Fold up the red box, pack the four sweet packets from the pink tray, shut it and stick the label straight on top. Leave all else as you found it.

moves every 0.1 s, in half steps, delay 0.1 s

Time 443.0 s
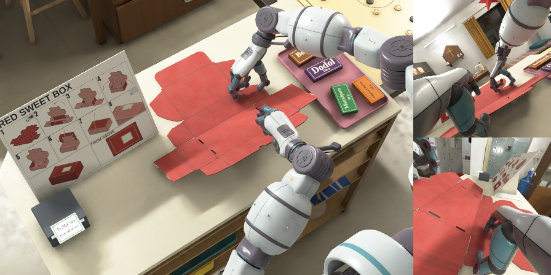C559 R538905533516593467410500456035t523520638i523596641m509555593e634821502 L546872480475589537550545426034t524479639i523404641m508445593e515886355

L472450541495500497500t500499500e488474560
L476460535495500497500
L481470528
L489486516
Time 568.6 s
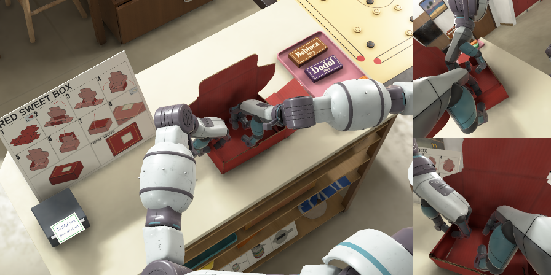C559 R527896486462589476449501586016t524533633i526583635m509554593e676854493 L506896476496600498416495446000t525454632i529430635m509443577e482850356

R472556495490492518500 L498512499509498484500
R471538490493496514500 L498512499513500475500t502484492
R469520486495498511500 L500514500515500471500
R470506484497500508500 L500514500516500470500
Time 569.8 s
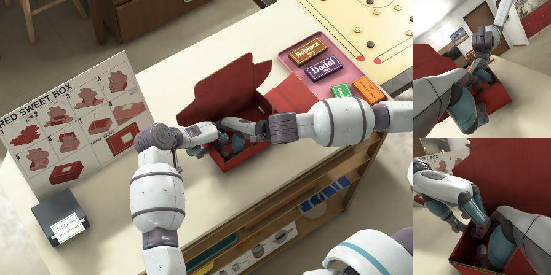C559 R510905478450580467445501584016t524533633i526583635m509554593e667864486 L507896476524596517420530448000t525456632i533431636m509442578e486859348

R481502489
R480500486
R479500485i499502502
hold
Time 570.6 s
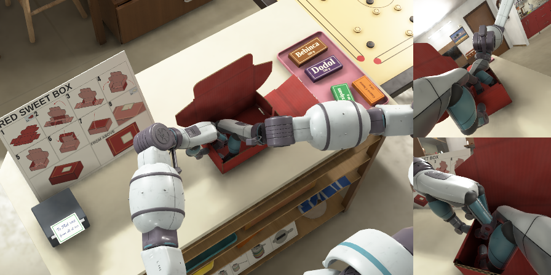C559 R508906477449580468447500585015t523533633i526583634m509554593e665865485 L506896476524596517420530447000t525457632i533432635m509443578e486859347

Ri499503503 L497502501500500500500
hold
hold
hold
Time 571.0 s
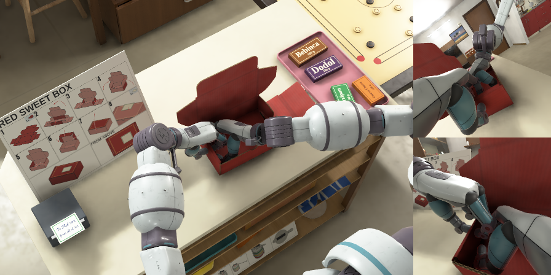C559 R507905476449580468447500585016t525532633i525583635m509554593e665865485 L505895475523596517420528447000t525457632i533432636m509443578e485858347

R495502494t499500500i499503502
L500500500500500500500
hold
hold
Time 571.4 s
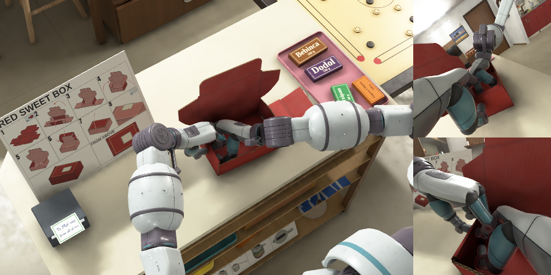C559 R507905476449580468447500585016t524532633i525584636m509554593e664865485 L504895475522596517420527446000t525456633i533432636m509443578e485858346

Ri500503501
hold
L500500500500500500500
Ri500502501
hold
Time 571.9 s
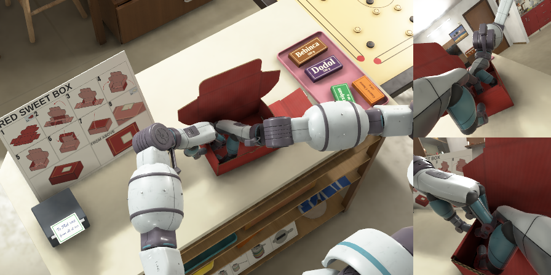C559 R507905476449580468446500584017t524532633i525585636m509554593e664865485 L504895475521596516420527446000t525456633i533432636m509443578e485857346

R497502498
hold
R500502500 L509506504501502496500t501491496i497508494
R503502502i500501500 L519516508500504493500t500499500i500501500
R510502507501498498500 L523520509498504496500t500501500i501500500
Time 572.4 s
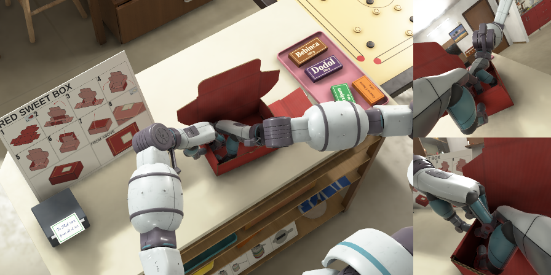C559 R507906476449580468446500584017t524532633i525584636m509554593e665865485 L504895475522596517420527446000t524456633i531431636m509444578e485858347

R515502510502498497500 L517522507494504501500i502499500m500500501
R520500514503498495500 L511522502493502507500t501500500
R522500518502500494500i500499500 L506522502492500509500i500498500
R522500518 L504522501492500509500t500503500i499493500m500501504
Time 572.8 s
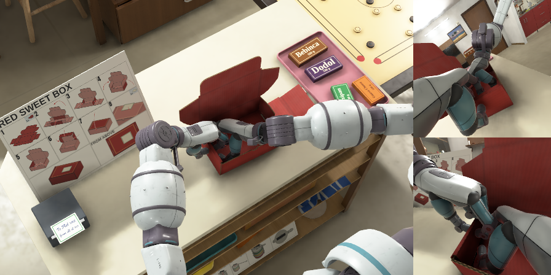C559 R510906478451582469446500584017t524532633i525585636m509554593e667864486 L506896476520597514419524447002t524459633i533430636m509443575e485857349

R517502514502500497500 L504524501491502506500t500503500m500501505
R510502510 L504526501492502504500t500503500i499496500m500501506
L504526501493500503500t500501500m500501507
R496500502 L502526501495500504500t500494500i495504499m499502519
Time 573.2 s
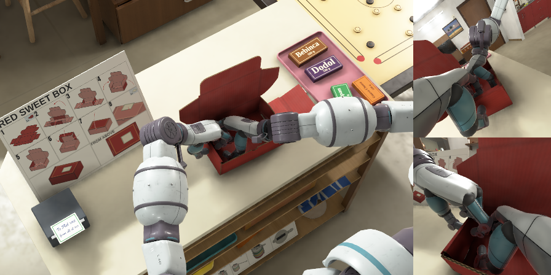C559 R514906480453583470446500584017t524532633i525584635m509554593e670863487 L507896476515598511418519446008t524462633i532424636m509444575e485856350

R491502499 L500528500t500495499i495502498m499502517
R488502496497500501500 L501528498497500498500t501493498i497504498m500500512
R485504494496500502500e490500500 L503532499498500492500t501492496i500505497m500498505
R480502494498500503500 L504530501501502488500i501505498m500498501
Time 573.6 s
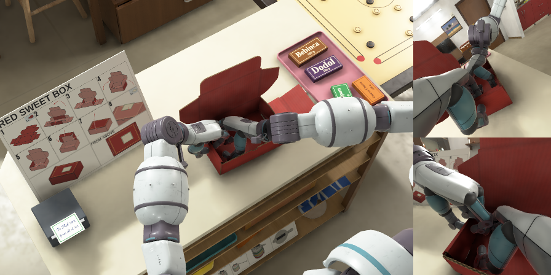C559 R512906479453582469446500584017t524532633i525584635m509554593e668863487 L506895476515598512418519446001t524458633i527427634m509447581e485856349

R478500492498500503500 L503528502504502488500t501492497i501504498m500499500
R480502491498500503500 L503526502504502488500i500503499m500500499
R481502492498500503500 L503524502504500488500
R483502493 L503524502501500488500m500501499
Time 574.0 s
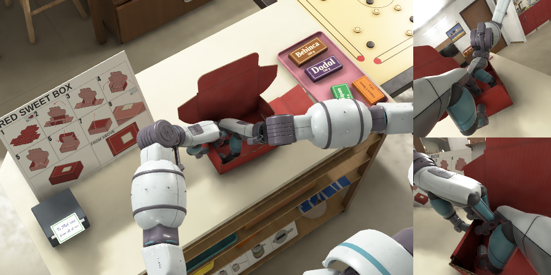C559 R509906477451581468446500584017t524532633i525584635m509554593e665865485 L506896476521597515419526448002t524459632i528430633m509443580e486858348

R486500495499500502500 L506526502501500491500
R487500494 L506530502
L506534502m500502499
R488498492499498502500 L506538502
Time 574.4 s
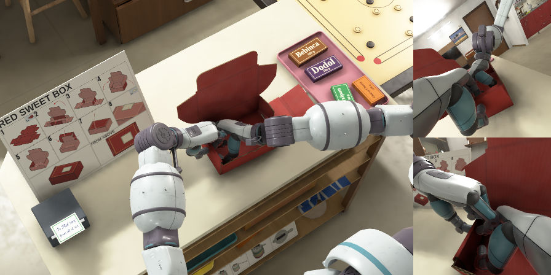C559 R508906477450580468446500584016t524532633i526583634m509554593e665865485 L506896476524595517420530448003t524459632i528431633m509442579e486859348

L506542502497500498500
L506544502
Ri500501501 L506546502
hold
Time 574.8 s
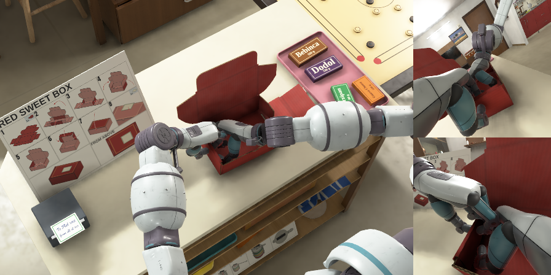C559 R508906476449580468447500585016t524532633i526584635m509554593e665866485 L506896476523596517420529448003t524460632i528431632m509442578e486859348

L506546502
hold
hold
hold
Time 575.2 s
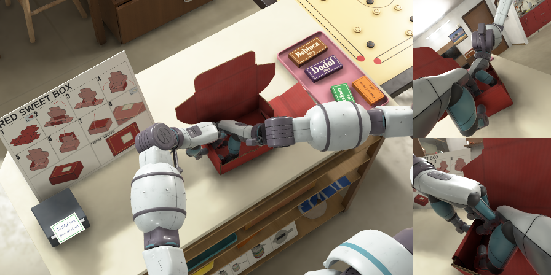C559 R508906476449580468447501585016t524532633i525584635m509554593e665866485 L506896476523596517419529448003t524460632i528432632m509442577e486859348

hold
R489498498 L506544502495502497500t500495499m500501501
R493498500501498498500 L504542501494504498500t500500499i500500501m500500501
R501498506502502497500 L503536502493504500500t500501500i500499500
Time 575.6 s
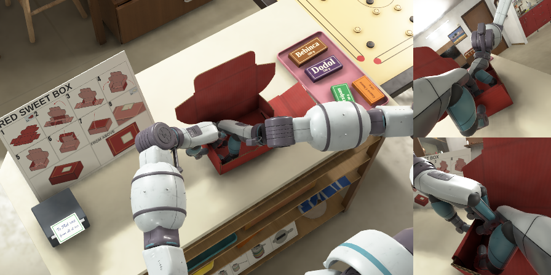C559 R508906476449580468447501585016t524532633i525584635m509554593e665866485 L506896476522596516419527449004t524461633i528432632m509442576e486859349

R509500511502504497500 L500530500491506503500
R517504514503504495500 L497526501489506505500t500501500i500498499
R519504518503504495500e514492507 L496522502491506506500i500498500
R516502516502504497500i500499500e512492508 L496522502492504504500m500500503
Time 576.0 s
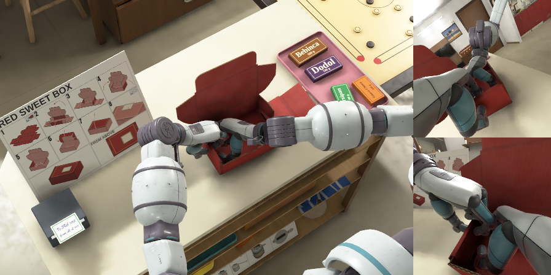C559 R511905479451582471449500586016t524532633i526584636m509554593e667865485 L507897476517598512415521451006t524462632i528430632m509442576e485857352

R511502512502504497500 L494524501493502503500t500499500
R504504505 L494526501494502501500m500501504
L494528501494500501500t500498501i499498503m500503518
R493506500 L496530502t500495501
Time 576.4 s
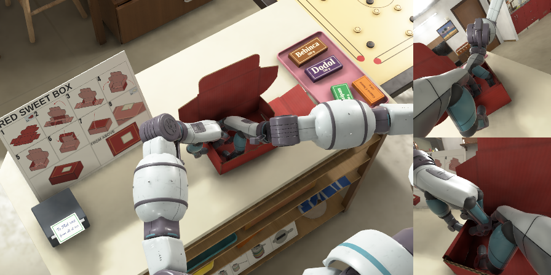C559 R513905480451583473451499587016t524532633i526583636m509554593e668865486 L506896476514598510414517452005t524461633i528429633m509444577e485856353

R489506498497500501500 Lt500497500i499498502m499502516
R483506496 L499532502497500493500t501495499i501503499m499499509
R481506496498500503500 L501532503498500489500t501494497i501506497m499499504
R478504492498500503500 L501530503499502487500t501493497i501507497m500498500
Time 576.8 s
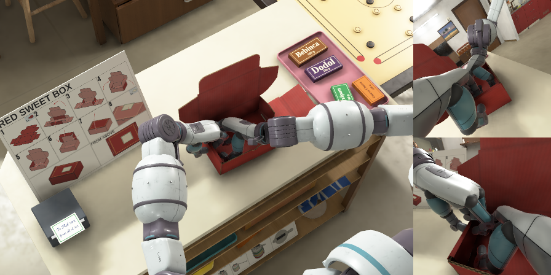C559 R511905478450582472451500587016t524532633i526583636m509554593e666866485 L506896476517598512415521452000t524457632i527429635m509446583e485857352

R478504490498500503500 L501526503501502488500t501496498i501504498m500499498e508510503
R477502491498500503500 L501522503502500487500t501496499i501502499m500499498e507508500
R478504492498500503500 L501520503502500487500i500502499m500500498
R483504493i500501500 L501522503501500488500i500503499
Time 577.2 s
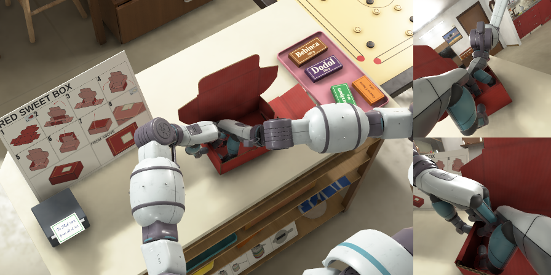C559 R507905477448581471451500587016t523532633i526582635m509554593e664867483 L506896476524596515416528453002t524459632i528430634m509443579e486858351

R484502491499500502500
R484502491t502500500 L503526502t500493498
R486502493i500502501 L503532502
L505536503
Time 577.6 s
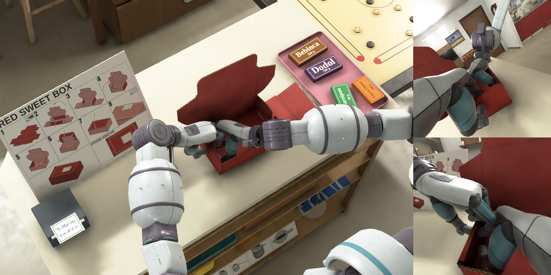C559 R506905477448580471452500588015t522533633i526583634m509554593e663868483 L506896476525596515417530453003t524460633i528431634m509443578e486858351

Rt503500501 L506540502i500501499
L506542502
Ri500502502 L504542501497502498500i500502499m500502501
Rt504499502 Lt501490498
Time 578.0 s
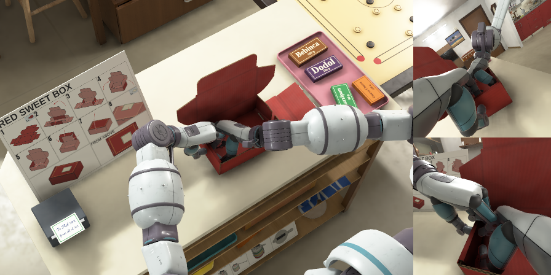C559 R506905476447580471452500588015t523534633i526584634m509554593e663868482 L505897476525596516417529453004t524461632i528431633m509442577e486858351

L506542502i501503499
hold
Rt505498502
Li500502499
hold
Rt506497501 Lt501490497
R491500499 L504540501496500495500t500495499i500501500m500501501
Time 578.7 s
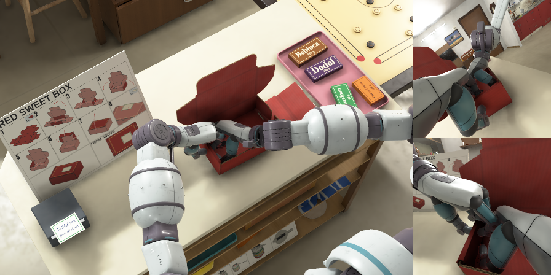C559 R507905476447580471451500587015t523534633i526584635m509554593e663868483 L505897476524596515416528453004t524461633i528432633m509443576e486858351

R499496504502498497500i499501502 L504538501495498497500t500500499i501500500m500500501
R511488515506498492500e504474522 L504532501494498498500t500501500i500499500
R527478528506496487500i500499499 L503522499494498501500
R538466536509490484500t499500500 L499514497493498503500t500501500i499498500
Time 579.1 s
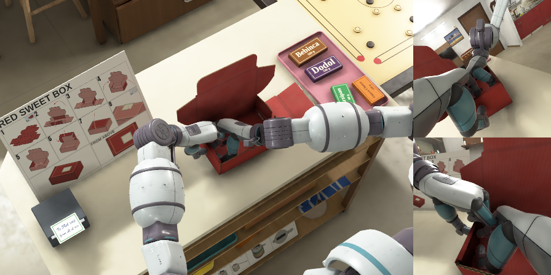C559 R509903479451583472450499587018t528531634i525585637m509554593e665864486 L506897477522596514416526452005t524463633i528432633m509443576e486858351

R540452530511482484500t496501500 L499506497493498503500i500497500m500500502
R536436522511474484500t496501499 L498498499495498504500t500505500i499493501m500500503
R533428515511468484500e516414555 L498492499494498505500t500507500i499488501m500503510
R533424513513466485500e515408552 L498488499494498508500t500506501i498488502m500502511
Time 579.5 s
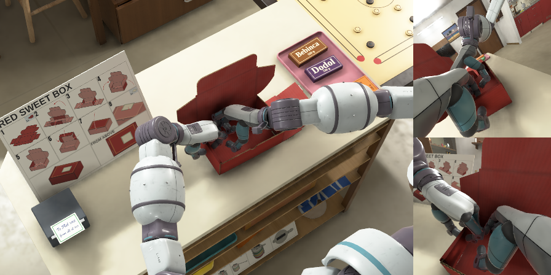C559 R517892484465590473437499577016t524532633i525584635m509554593e669850496 L505896476518598511416521450014t524467633i527424634m509444580e485856351

R535426512512464486500t500501500 L500488500493500510500t500502500m500502511
R538438519511464491500t500498500i500502500 L502490501493500510500t500499500i499496501m500500507
R547460527512464496500 L504488501493500510500m500500505
R553478536512464504500 L503478499494500508500
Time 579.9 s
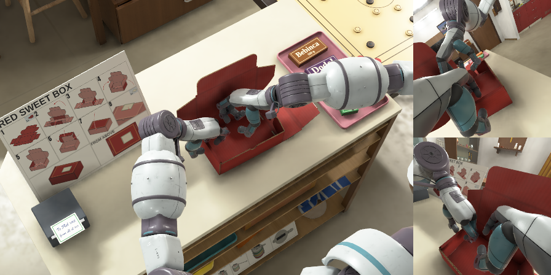C559 R526879487477594475420496560018t524531633i525585635m509554593e675836503 L505893476512599506415513449018t524469633i526416635m509445592e483853353

R558486542512464508500 L500462500
R560488544512464511500e579460508 L502454501499498502500t500503500i499496500
R561492542511464512500e577460504 L506456502499494502500t500507501i499493500
R561492542511464512500e574462502 L512470504499486504500t499510504i498490504
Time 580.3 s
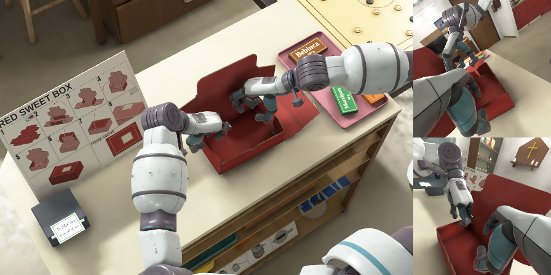C559 R538876496477595479408486537019t524530633i525586635m509554593e690828504 L506885476509599505416510447023t524472633i525412635m509445593e481850354

R561492545511464512500e567466498 L520486509499474504500t497507505i498492505
R561492545514466512500e562472494 L525498513500468507500t498504503
R563492543514466512500 L529502515500464507500t500502503
R564494541511466512500 L530504513500464507500
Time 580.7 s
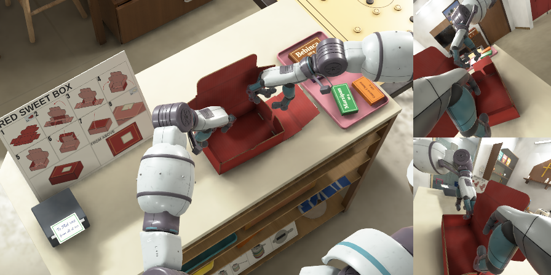C559 R550874504474595482404476512019t524530633i525586635m509554593e703822503 L510883479503600505428506431035t522479638i523404640m509445593e481850351

R564496541511464512500 L530504513500462507500t501500501
R564500541510464514500 L530502513502464508500e500502493
R564508541509466516500 L531504514502464508500
R566516538505466518500 L530508513502464508500
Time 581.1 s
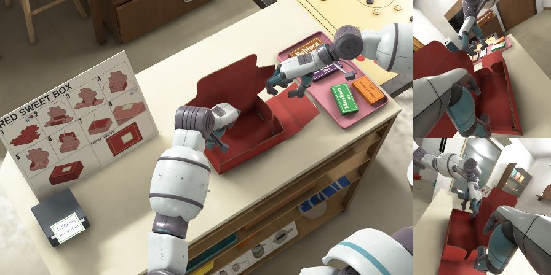C559 R562874512468593483407466487019t524530633i525586635m509554593e712825499 L515883481496600505448502415035t523479639i523404640m509445593e481851350

R567520537504466519500 L527514514502466508500
R567522537504466519500e520534478 L520532509500474507500
R569522538504466519500e514528483 L511554505501484506500
R559528534503470517500 L504574501501492506500
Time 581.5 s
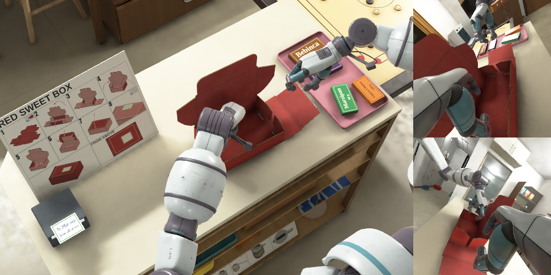C559 R576877519460589478418454465019t524530633i525586635m509554593e717832494 L519889483490599504465500406035t523479639i523404640m509445593e484855351

R543542525501478513500 L501586498501496506500
R523546513500488507500 L500574500502498504500
R510542507501494503500 L500560500
R503530499 L500542500502500501500
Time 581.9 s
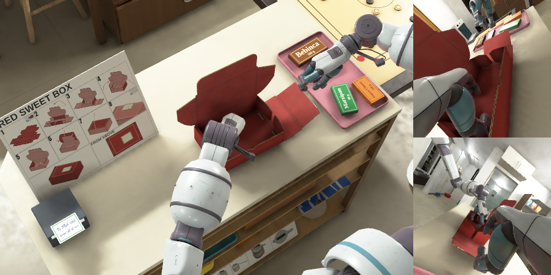C559 R582885522456586474426449456019t524530633i525586635m509554593e716837492 L519904483488599504467500406035t523479639i523404640m509445593e488861348

L501530498
L501524498i500500501
R499504502
R498504503
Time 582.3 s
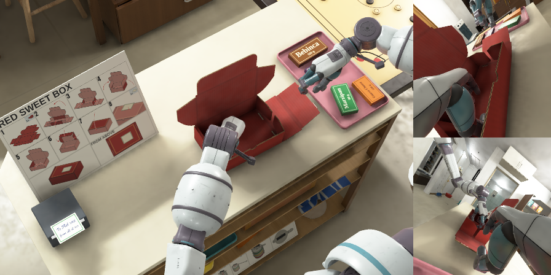C559 R582886522457586475426450456019t524530633i525586635m509554593e716838492 L520905483488599505467501405035t523479638i523404640m509445593e488862348

hold
Lt500501501i500501502
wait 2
R496512502499500497500 Li500500502
R496524502502500494500 L499526497t501500501
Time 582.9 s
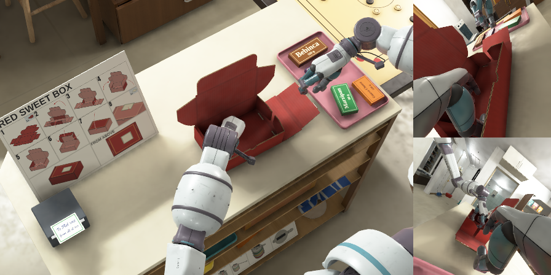C559 R582886522457586475426450456019t524530633i525586635m509554593e716838492 L520905484488599506467501405035t523480639i523405640m509445593e488862348

R493542500505500493500e491502503 L499530497
R488552499506500492500e486504503 L499532497
R478548492505500493500e481510504 L498534499497500501500t501500502
R467532487e479512502 Li500499503
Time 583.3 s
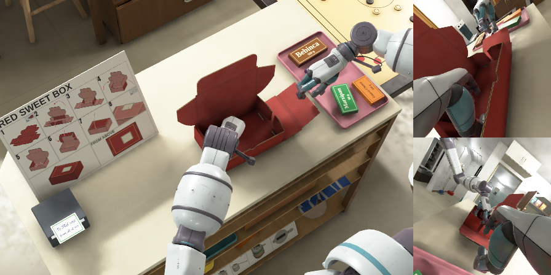C559 R581895521461589477424455454019t524530633i525586635m509554593e713840493 L520905483488599506467502406035t523480639i523404640m509445593e488862348

R462512481
R461492483
R467476487 L499536497
R475466490499500502500 Lt501499502
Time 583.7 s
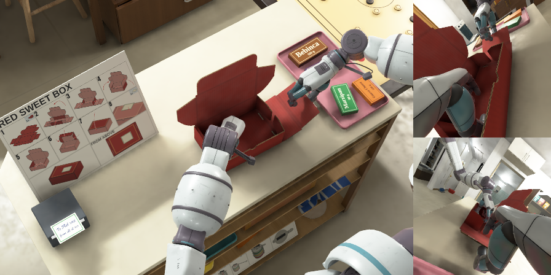C559 R574896517462590478423456454019t524530633i525586635m509554593e709841494 L520905484488599506467502405035t523480639i523405641m509445593e488862348

R477462491
R475464490496500502500
R472464488e494490508 Li499498502
R470464487498500503500e492488509 Li500497502
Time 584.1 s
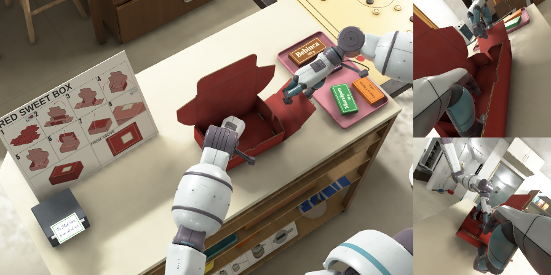C559 R570888514461589476424454454020t524530633i525586635m509554593e708839495 L520905484488599506468502405035t523480639i523405641m509445593e488862348

R466464486498500503500 Lt502499502
R462466481498500503500 Lt502499502
R455470477498500503500
R453472477498500503500
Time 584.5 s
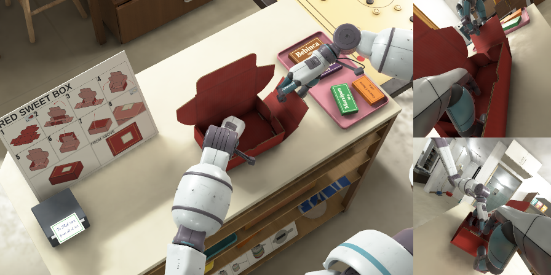C559 R563880510459588476425452455020t524530633i525586635m509554593e705838496 L520905484488599506467502405035t523480639i523405641m509445593e488862348

R451478476497500505500e473502508
R451484476 Lt502499501i499497502
R458492480498500503500
R467496487 Lt502498501
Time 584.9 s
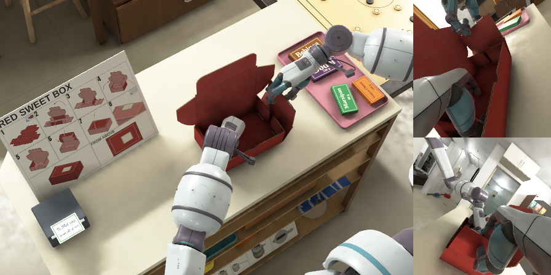C559 R554875505457587474426450455021t524529634i525586635m509555593e699839498 L520905483488599506467502405035t523480639i523405641m509445593e488862348

R482500495t500501500
R492500502499500502500t499501500 Li499497502
hold
hold
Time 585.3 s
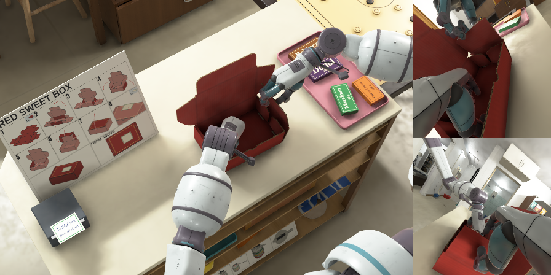C559 R551875503456586474426449456020t524530633i525586635m509554593e698839498 L520905483488599506467502406035t523480639i523404641m509445593e488862347

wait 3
R495508507
Rt501501499
Li499497503
Lt501498501
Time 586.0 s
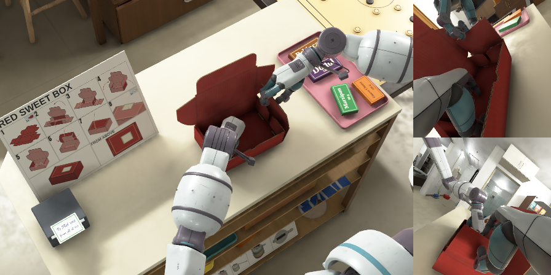C559 R550875504456586474427449456019t524531633i525586635m509554593e697840498 L520905483488599506467502406035t523480639i523404641m509445593e488862347

Rt500501500
hold
R495504504499500502500 Lt501497501
R492504502497500505500 Li500496502
R487506498494500508500
R480508494491500513500 Lt500497501
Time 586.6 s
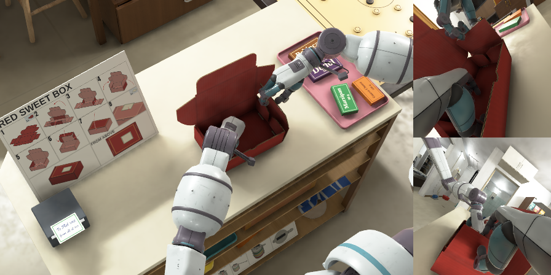C559 R549875503453584472428446457019t524531633i525586635m509554593e697842497 L520905483488599507467502405035t523479639i523404641m509445593e488862347

R474510492489500516500t500500501
R475512490489500516500
R479516495491500513500t500499501e489530485
R482520495t500499500
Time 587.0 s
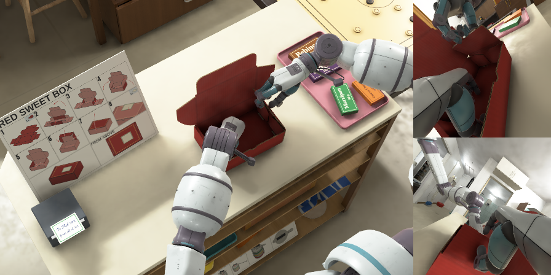C559 R545876500445576467435435461018t524531633i525586635m509554593e694849493 L520905483488599506468502405035t522479638i523404640m509445593e488862347

R483520496499500502500t500503500i500497500
R487520498502500494500t500501499i500498499
R492518502504500491500t501506498i501494497m500500498
R495514504507500490500t501512496i502488495m500499496 Lt500497501i500497503
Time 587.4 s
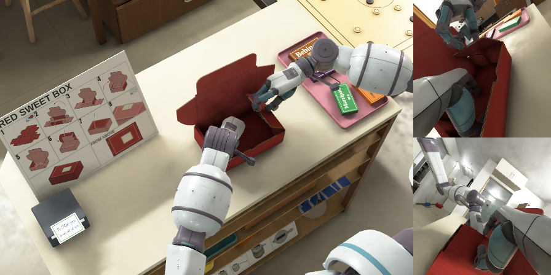C559 R543879499446578468433437460015t524534632i526583634m509554592e692849494 L520905483488599506468502405035t522479638i523404640m509445593e488862347

R498516503507500490500
R498516503506500487500t501513496i502486494m500500496
R499518504509500484500t501507498i502489495m500500496 Lt499497501
R499514504511500481500t501508499i502488495m500500496
